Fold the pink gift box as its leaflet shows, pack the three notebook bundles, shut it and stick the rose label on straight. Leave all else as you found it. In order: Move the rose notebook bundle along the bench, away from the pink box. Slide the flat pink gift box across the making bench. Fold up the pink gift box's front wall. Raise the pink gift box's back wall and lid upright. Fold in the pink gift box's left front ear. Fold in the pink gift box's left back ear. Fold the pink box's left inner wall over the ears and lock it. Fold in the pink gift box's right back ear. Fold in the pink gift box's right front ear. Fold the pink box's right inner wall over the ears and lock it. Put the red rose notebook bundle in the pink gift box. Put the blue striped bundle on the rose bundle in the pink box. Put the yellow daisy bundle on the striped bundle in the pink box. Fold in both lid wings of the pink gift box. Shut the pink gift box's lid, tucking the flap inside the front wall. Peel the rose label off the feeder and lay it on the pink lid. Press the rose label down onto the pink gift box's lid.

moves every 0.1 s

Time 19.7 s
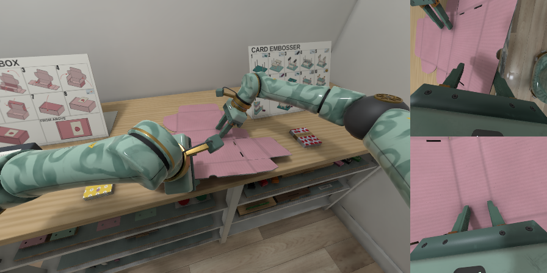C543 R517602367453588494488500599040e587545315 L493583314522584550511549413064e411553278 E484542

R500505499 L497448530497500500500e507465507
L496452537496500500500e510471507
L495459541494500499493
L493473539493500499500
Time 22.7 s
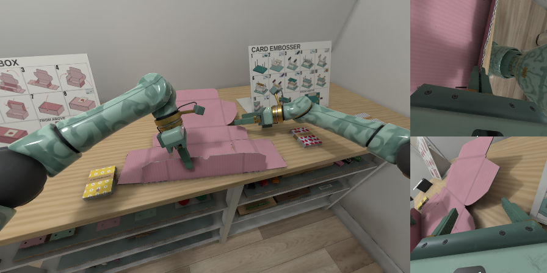C543 R538595380415542532546531583100e611559298 L489592319532589468511463408002e424552283 E484542

R460486487503494502500 L499500499
R477469479504488503500
R491461473506480505500
R496465469506474506494 L500500498501501501500
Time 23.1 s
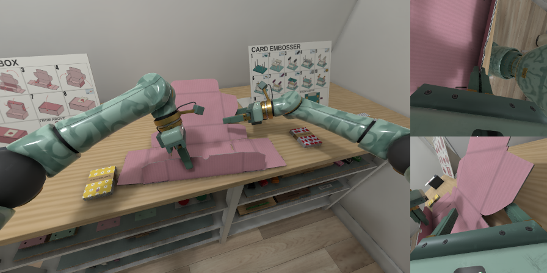C543 R523586372409537519531528591100e609558300 L489592319533589468512463408002e423552283 E484542

R499480469505469506500 L500500497506501501500
R500496470502469506474 L501499495511501502500
R501514477499477505500 L501499495514501503500e487506495
R502527487498488503464 L500499495515500502500e488507495
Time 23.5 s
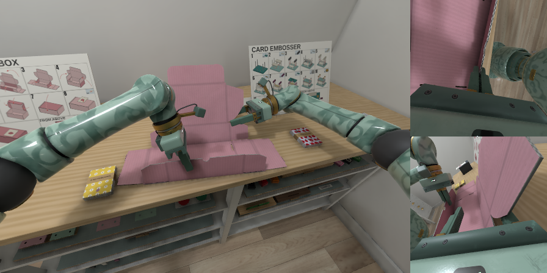C543 R523582362406530487495526596072e603559304 L490593317531592478512473404002e419553281 E484542

R502522494 L501498495515499502500
R500508497500498500460 L500498496514499501500
R500501498500500500464 L500498497509499501500
hold
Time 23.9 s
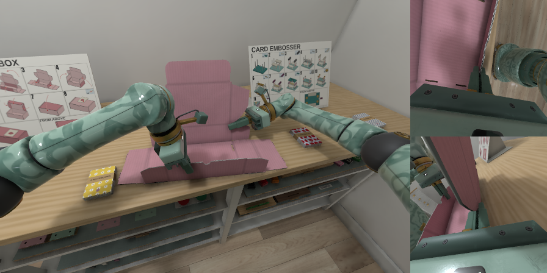C543 R524589360406528480488528595002e601562305 L490592315528596498511494401002e415555279 E484542

R501500499500500500500
hold
hold
L499499500500499500511
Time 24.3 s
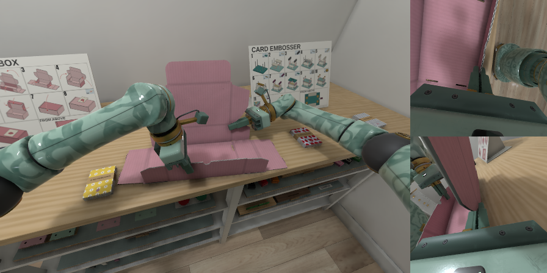C543 R524589360406528481489528595002e601562304 L490592315528596498511494401005e414555279 E484542

L495500500500499501500
R500499499 L474501496501499508500
L452503493501500516500
L441503492502503519500
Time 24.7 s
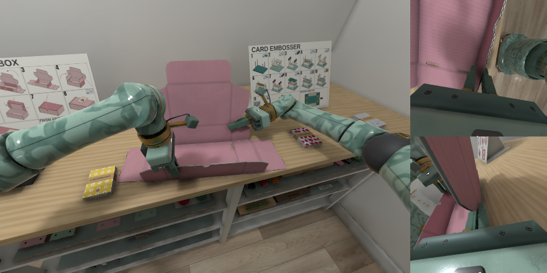C543 R524589360406528481489528595002e601562304 L477593314514599499512497401014e409551277 E484542

L446502496502509518500
L467501506502526512500e496499498
L490500516501545506500e511513505
L507500520501555502500e522519509
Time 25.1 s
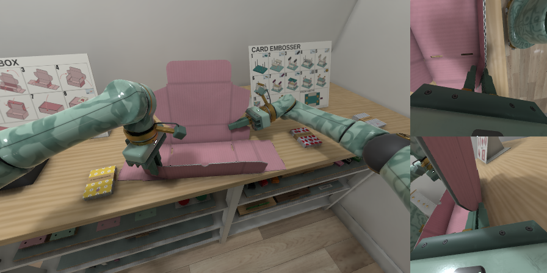C543 R524589360406528482490528595002e601562304 L466593317500600499467499406014e406550276 E484542

L514500519501556501500e526518510
L519500513501556501500e528518509
L523500508501556501500e529517508
R499499498 L525499502501556500500e526515506
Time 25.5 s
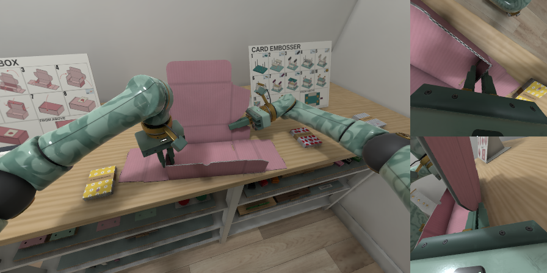C543 R524589360406528481489528595002e601562304 L474594322499600499409499459014e417557280 E484542

L523496497502552499500e517507504
L509479496508525494500
L493462499511495489500
L478467504503476485500
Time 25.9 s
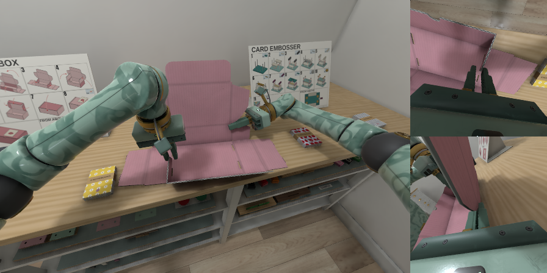C543 R524589360406528480488528595002e601562305 L476584322510599509402511482014e417557280 E484542

L470483509493469483500
L466495512488467481500
L465497512488467481496
L464498512488468482500
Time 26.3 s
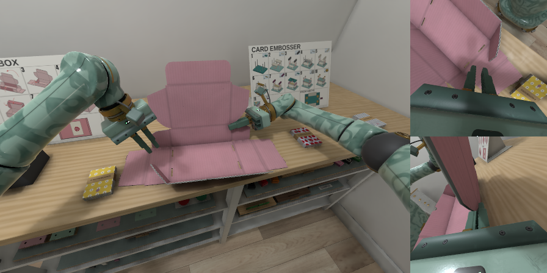C543 R524589360406529480488529595002e601562304 L464581326530595504423526442013e404557273 E484542

R500499499502500500500 L465498514487468482494e480509484
R500499498505500501500 L470501518486469482500
R501498496509500502500 L477503523485470482500
R502497494512500502500 L485507531483471481500
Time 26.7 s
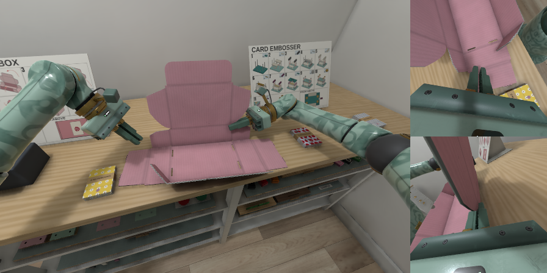C543 R524589359406529482488523597002e603562303 L451582334552585504464526410005e399561268 E484542

R501497494512500502500 L491510537481473480495
R501498494512500502500 L495513540480474480500
R501498495511500502500 L498514538482475482500
R501498496507500501500 L513513525489484488500
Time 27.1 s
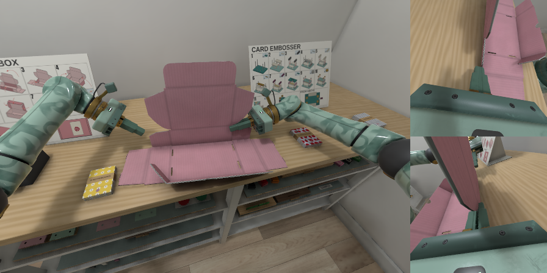C543 R524588357405530487488506599002e607562300 L448587349572569506506503400000e407560274 E484542

L527512511497493494500
L531509500502498497500
L526507492504498499500
L516504482508496502500
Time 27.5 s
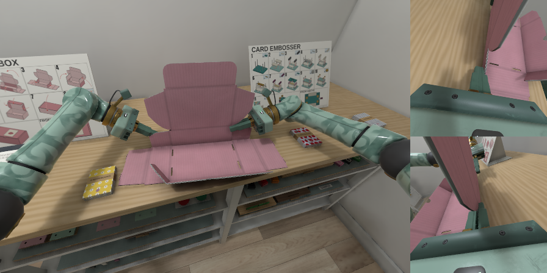C543 R524588356405530487488504599002e608562300 L459592350575565512514503401000e410566274 E484542

L511501474512494505500
L514499472516492510500
L522500476518491515500
L528499485516492517500
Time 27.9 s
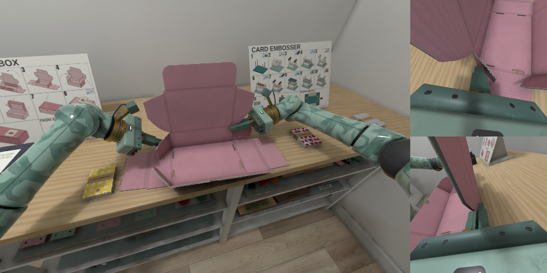C543 R524588356406530486486504599002e607562300 L466592341561571536523528407000e399576261 E484542

L530499492511494516500
L520499497506496510500
hold
L501499499
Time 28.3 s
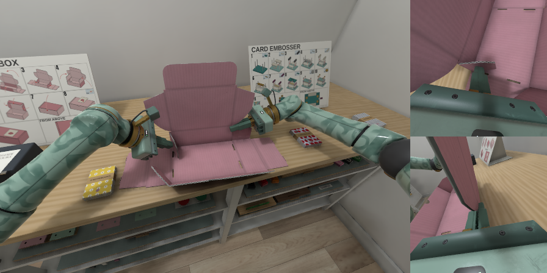C543 R524588356406530487487504599002e607562300 L472592340550574545524538411000e401575263 E484542

hold
L498497498
R500500500 L483486489
R500498501499501500500 L466476481499500500500
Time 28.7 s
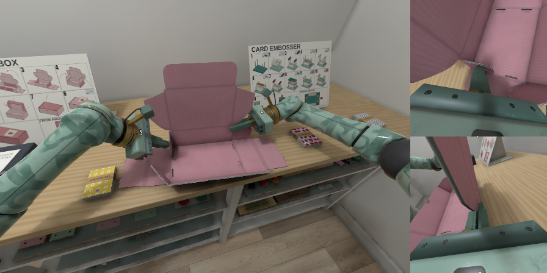C543 R524588356406530487488505599002e607562300 L468588337550574545523538410000e398574262 E484542

R499490505490500499500 L454479483490500495500
R498481510479500497500e484488516 L450489491481499489500
R497477514473500496500e478485520 L446497499475499484500
R497477514474500497500e476486519 L445500502473499482500
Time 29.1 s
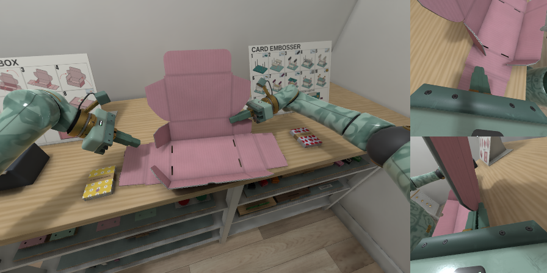C543 R524581361407528478489535593002e602558305 L447585334562574525529508405000e388567256 E484542

R499485508484500498500e483493513 L450507503476499484500
R500493503494500500500e494497504 L457516504481499488500
Re499500500 L468531505488499493500
L481540507
